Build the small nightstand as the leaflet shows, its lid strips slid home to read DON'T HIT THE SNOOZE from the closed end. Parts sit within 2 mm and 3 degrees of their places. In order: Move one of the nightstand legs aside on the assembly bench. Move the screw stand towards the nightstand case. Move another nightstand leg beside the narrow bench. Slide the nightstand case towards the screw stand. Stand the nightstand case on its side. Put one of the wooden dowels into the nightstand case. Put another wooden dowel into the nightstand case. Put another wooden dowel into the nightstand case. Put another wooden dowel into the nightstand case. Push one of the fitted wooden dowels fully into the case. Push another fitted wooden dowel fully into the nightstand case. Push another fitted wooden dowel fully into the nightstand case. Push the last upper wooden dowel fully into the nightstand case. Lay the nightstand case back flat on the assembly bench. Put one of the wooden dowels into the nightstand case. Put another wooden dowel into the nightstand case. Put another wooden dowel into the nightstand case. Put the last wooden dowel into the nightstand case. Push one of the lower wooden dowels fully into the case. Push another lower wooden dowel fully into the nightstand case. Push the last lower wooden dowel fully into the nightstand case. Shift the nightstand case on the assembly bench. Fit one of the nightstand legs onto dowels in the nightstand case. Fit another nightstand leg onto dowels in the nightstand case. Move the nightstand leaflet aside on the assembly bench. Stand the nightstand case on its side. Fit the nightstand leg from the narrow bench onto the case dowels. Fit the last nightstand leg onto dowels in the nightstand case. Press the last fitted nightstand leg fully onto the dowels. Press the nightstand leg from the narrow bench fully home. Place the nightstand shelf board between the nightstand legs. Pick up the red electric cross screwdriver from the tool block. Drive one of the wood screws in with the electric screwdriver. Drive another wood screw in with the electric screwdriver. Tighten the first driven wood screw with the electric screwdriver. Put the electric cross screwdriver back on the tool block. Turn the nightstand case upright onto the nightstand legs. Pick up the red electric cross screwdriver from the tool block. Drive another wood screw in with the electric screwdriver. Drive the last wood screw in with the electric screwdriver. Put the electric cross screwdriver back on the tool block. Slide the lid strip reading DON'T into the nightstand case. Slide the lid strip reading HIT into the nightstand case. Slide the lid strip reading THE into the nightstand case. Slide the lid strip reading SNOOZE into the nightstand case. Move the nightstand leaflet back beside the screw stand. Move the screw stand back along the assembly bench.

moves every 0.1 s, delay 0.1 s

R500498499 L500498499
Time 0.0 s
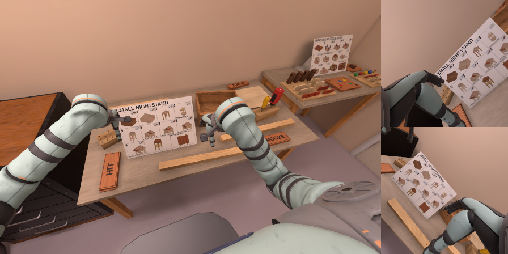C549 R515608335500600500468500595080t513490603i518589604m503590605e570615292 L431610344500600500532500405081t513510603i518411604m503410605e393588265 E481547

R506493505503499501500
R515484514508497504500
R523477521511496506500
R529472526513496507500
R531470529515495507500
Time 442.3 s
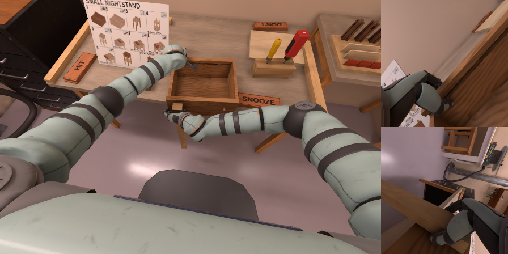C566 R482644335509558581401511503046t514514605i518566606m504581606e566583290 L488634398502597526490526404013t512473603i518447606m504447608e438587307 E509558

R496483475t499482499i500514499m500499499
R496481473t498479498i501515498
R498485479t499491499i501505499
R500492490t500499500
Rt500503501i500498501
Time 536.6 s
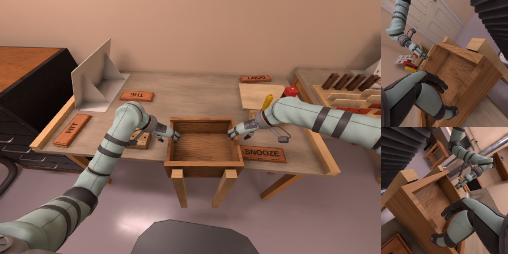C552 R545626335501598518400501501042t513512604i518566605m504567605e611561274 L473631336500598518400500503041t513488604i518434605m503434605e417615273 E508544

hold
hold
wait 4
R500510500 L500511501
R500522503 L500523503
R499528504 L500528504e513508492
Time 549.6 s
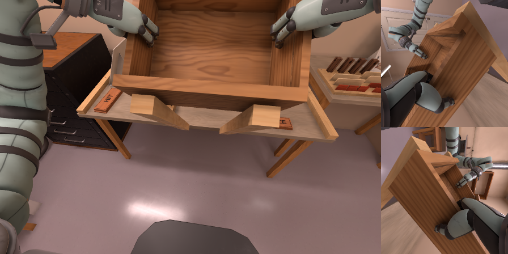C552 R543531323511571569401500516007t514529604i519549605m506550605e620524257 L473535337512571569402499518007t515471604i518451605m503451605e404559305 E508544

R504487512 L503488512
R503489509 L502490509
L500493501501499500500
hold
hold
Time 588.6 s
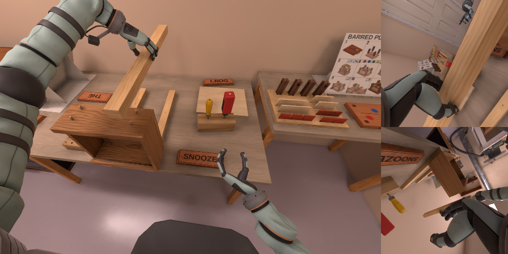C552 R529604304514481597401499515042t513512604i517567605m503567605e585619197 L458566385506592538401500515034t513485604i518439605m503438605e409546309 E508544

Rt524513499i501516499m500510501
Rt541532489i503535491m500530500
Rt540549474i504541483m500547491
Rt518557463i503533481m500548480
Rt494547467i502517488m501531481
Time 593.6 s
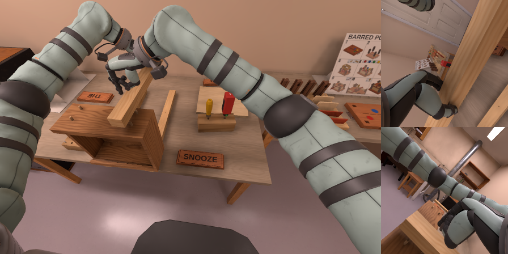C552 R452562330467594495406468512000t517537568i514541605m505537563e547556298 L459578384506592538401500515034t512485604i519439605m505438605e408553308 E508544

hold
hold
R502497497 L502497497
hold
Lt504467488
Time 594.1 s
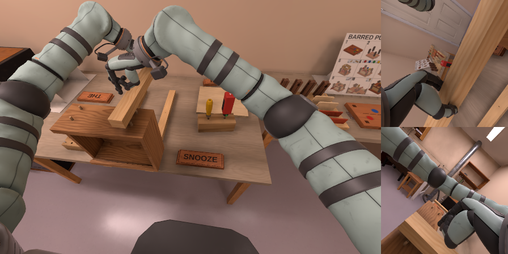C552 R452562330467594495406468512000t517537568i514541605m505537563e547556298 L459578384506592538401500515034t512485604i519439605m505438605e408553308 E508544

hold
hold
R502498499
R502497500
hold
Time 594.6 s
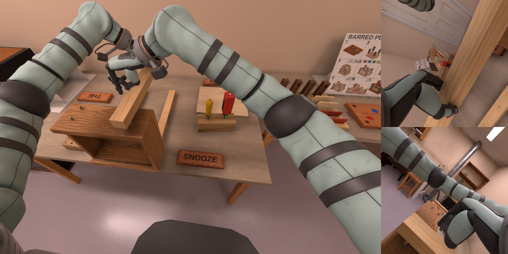C552 R452562330467594495406468512000t517537568i514541605m505537563e547556298 L459578384506592538401500515034t513485604i519439605m505438605e408553308 E508544

R502497499
hold
R501498499
hold
R501498498
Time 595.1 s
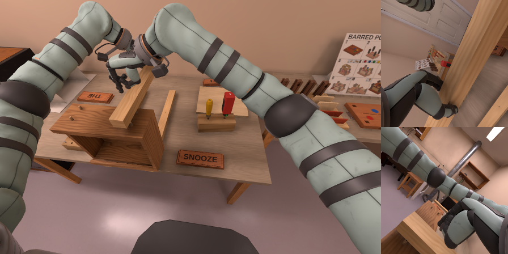C552 R452562331467594495406468512000t517537568i514541605m505537563e547556298 L459578384506592538401500515034t513485604i519439605m505438605e408553308 E508544

hold
hold
Lt505467488
hold
hold
R501506498 L501499499
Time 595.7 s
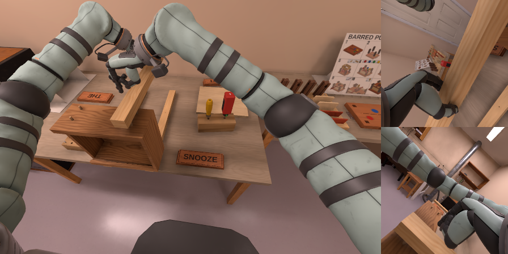C552 R452562331467594495406468512000t517537568i514541605m505537563e547556298 L459578384506592538401500515034t515485605i519439605m505439605e408553308 E508544

R501514498 L501501499500499500500
R502517498 L501503500500499499500
R502516498 L501503500500499499500
R501516499 L502502500t501466488
R501514498 L501501499501499500500
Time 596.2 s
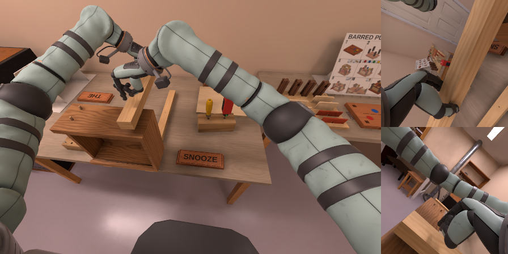C552 R453569331467594495406468512000t517537568i514541605m505537563e548561297 L459580385506592538401501514034t516485605i519439605m505439605e408554308 E508544

R501508498 L501499498
R501501498
hold
hold
hold
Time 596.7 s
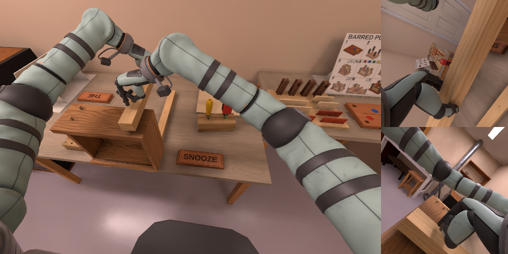C552 R452573331467594495406468512000t517537568i514541605m505537563e548564297 L459581385506592538401501513034t515485605i519439605m505439605e408555308 E508544

hold
hold
L500497498499502500500
L500497499499503500500
L501497498500502501500
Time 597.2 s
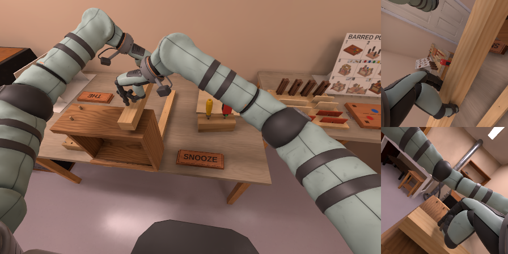C552 R452573331467594495406468512000t517537568i514541605m505537563e548563297 L459581385506592538401501514034t515485605i519439605m505439605e409554308 E508544

hold
hold
L501497498t501467488
hold
hold
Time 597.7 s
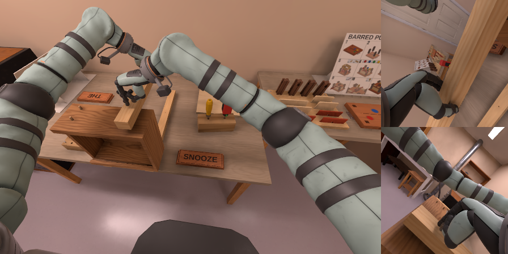C552 R452573331467594495406468512000t517537568i514541605m505537563e548563297 L459581385506592538401500516034t514485605i519439605m505439605e409554308 E508544

R501501498 L502499498501501500500
R501503498 L502500498502501500500
R501504498 L501501498
R501504498 L500501498
R501502498
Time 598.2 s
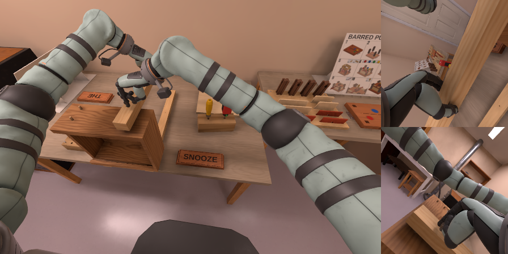C552 R452575331467594495406468512000t517537568i514541605m505537563e548565297 L459582385507592539401500517034t513485604i519439605m505439606e409555308 E508544

hold
hold
R501499498
R501503499 L501497498
R502507499
R502508498
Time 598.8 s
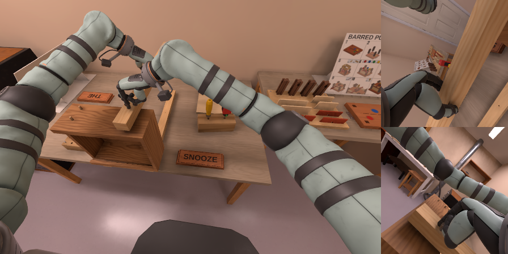C552 R452577331467594495406468512000t517537568i514541605m505537563e548566296 L459583386507592539401500517034t513485604i519439605m505439606e409556308 E508544

R501511499i500499500
R500511500i500498499
R500511500
hold
Ri501495498
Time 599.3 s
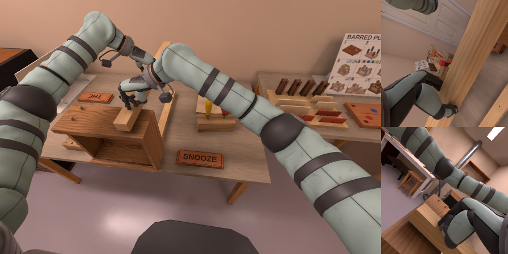C552 R452578331465594495407466512000t517537568i514542605m505537563e548567297 L459583386507592539401501517034t513485604i519439605m505439606e409556309 E508544

R499509500i501496499
hold
R500508500
hold
Ri500498499
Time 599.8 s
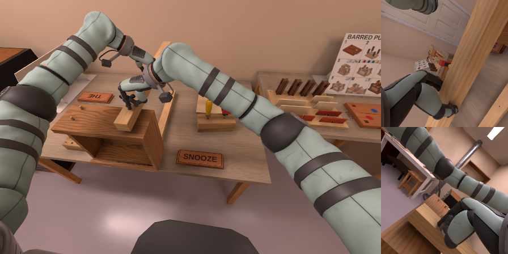C552 R452578331466594495407467512000t517537568i515540605m505537563e548567297 L459583386507592539401500517034t513485604i519439605m505439606e409556309 E508544

hold
Ri500499500
hold
R501506499
R500502499 L501497499500499501500
R500497499 L502495499
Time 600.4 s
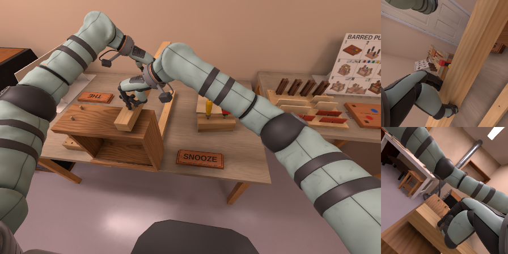C552 R452578331466594495406467512000t517537568i515540604m505537563e548567297 L459583386507592539401500517034t513485604i519439605m505439606e409556309 E508544

R500492499 L502494499500499502500
R501488498 L502494498
R502490497i500501500 L503494496501499501500
hold
hold
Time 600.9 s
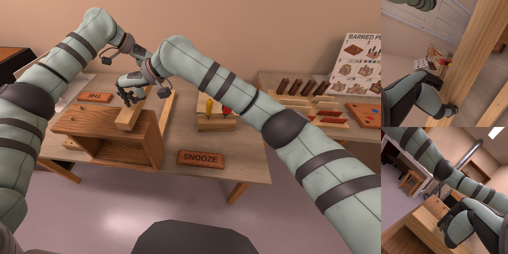C552 R452574331467594495406468512000t517537568i515538604m505537563e548564297 L460581385504592540401498515034t513485604i519439605m505439606e409554308 E508544

L500498499
Ri499503501 Lt503466489i498523492m500512496
L501498498
Ri500501501
Ri500501500
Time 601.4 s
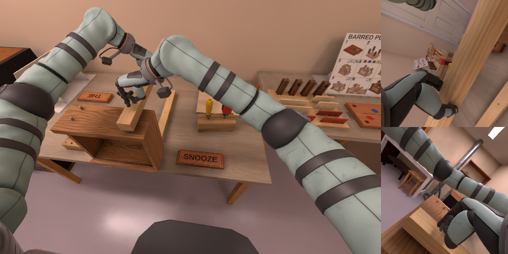C552 R452574331467594495406468512000t517537568i515539604m505537563e548564297 L460581385504592540401498514034t514485605i517439605m505439605e409554308 E508544

Ri500501500
hold
R501498499i500499500
hold
Ri499500500
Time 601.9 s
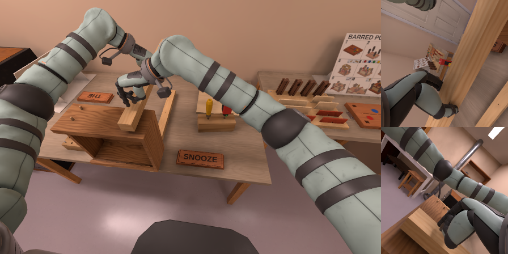C552 R452574331467594495406468512000t517537568i515540604m505537563e548564297 L460581385504592540401498514034t514485605i517439605m505439605e409554308 E508544

Ri500501500
R503497497 L501497497499501500500
R505497497500500501500 L501497497498501500500
Ri500501500 L502497498499501500500
Ri500501500 L502497498
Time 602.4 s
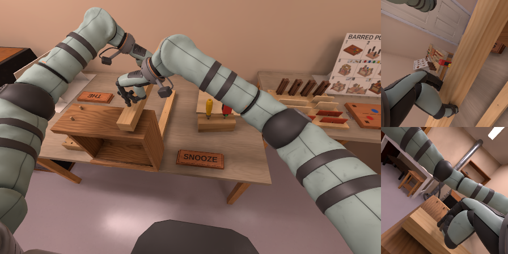C552 R453574331467594495406467512000t517537568i515538604m505537563e549564297 L460581385504592538401498515034t514485605i517439605m505439605e409554308 E508544

Ri499503501
hold
hold
Ri500501500
Ri500501500
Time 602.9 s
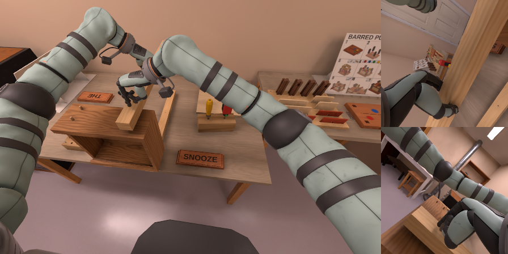C552 R453574331466594495406467512000t517537568i515539604m505537563e549565297 L460581385505592538401498516034t514485605i517439605m505439605e410554308 E508544

hold
Ri500501501
hold
hold
R501500498i499502501 L501499498
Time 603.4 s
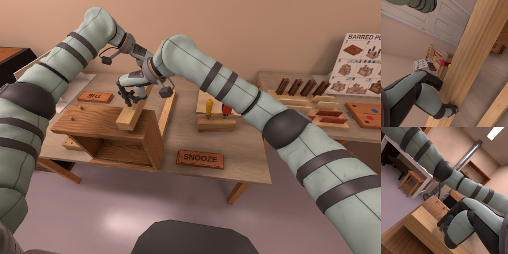C552 R453574331466594495406467512000t517537568i515538604m505537563e549565297 L460581385505592538401498516034t514485605i517439605m505439605e410554308 E508544

R501503498 L502500498499500500500
R501504498 L502501498
R502504498 L501501498
R501502498
hold
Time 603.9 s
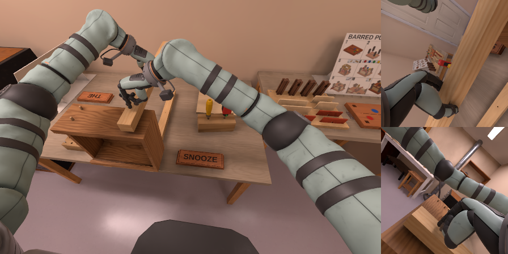C552 R453576330466594495406467512000t517537568i515540604m505537563e549566296 L460583385505593537401499516034t514485605i517439605m505439605e410555308 E508544

hold
hold
R502501498
R502505498
R501508498
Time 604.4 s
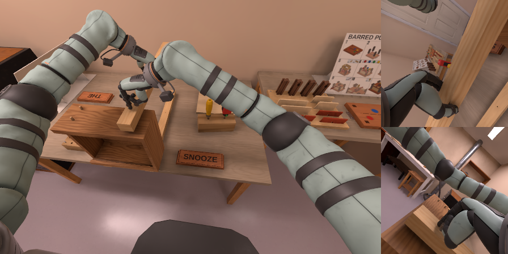C552 R453577330466594495406467512000t517537568i515540604m505537563e549567296 L460583385505593537401499516034t514485605i517439605m505439605e410555309 E508544

R501508498
R501510499
R501510499 L501498499
R500510500i500501500
Ri500501500 Lt501466488i500522493m499511496
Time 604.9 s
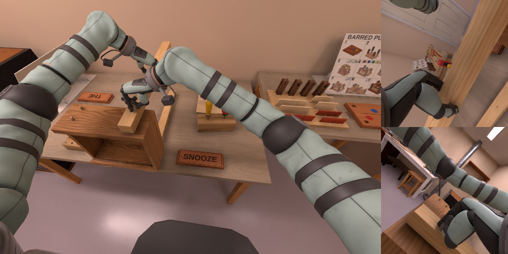C552 R453579331465594495407466512000t517537568i514541605m505537563e549569296 L460583386505593537401498516034t514486605i517439605m505439605e410555309 E508544

R500509500i500502501
hold
R500508499
R500508499i500501500
hold
hold
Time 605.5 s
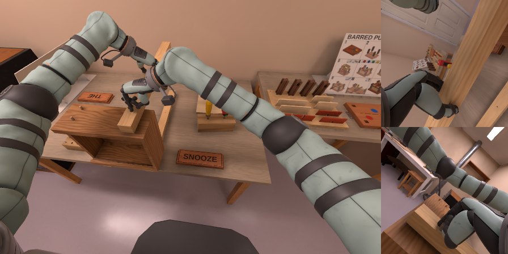C552 R453579331465594495407466512000t517537568i515540605m505537563e549569296 L460584386505593537401499516034t514486605i519439605m504439605e410555309 E508544

Ri499502501
hold
hold
L501498499
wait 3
L501498499t500478495i499514497m500507498
Lt500496500i500502500m500501500
